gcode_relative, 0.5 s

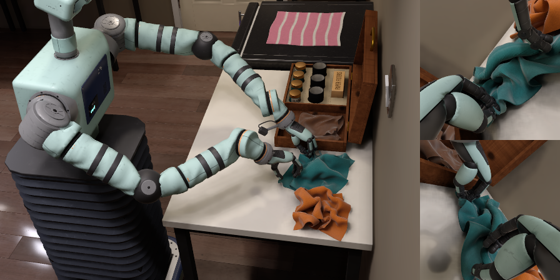R 656 -21 30, 16 6 -99, 93 33 17, 27, tips 13 19 105, 17 59 105, 4 59 105. L 701 95 11, 14 -5 -99, -95 26 -15, 0, tips 12 -45 99, 19 -47 105, 3 -46 104. Base. Camera 773 -1150 1087, -23 75 -62, 97 21 -10

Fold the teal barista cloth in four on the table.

T1 G91 G1 X-9.5 Y-0.6 Z-0.8 A-0.7 B2.1 C-2.4 S28.8
T1 M100 (thumb) 0.1 -1.4 0.1
T1 M100 (index) 0.0 1.5 0.0
T1 M100 (middle) 0.0 1.0 0.0
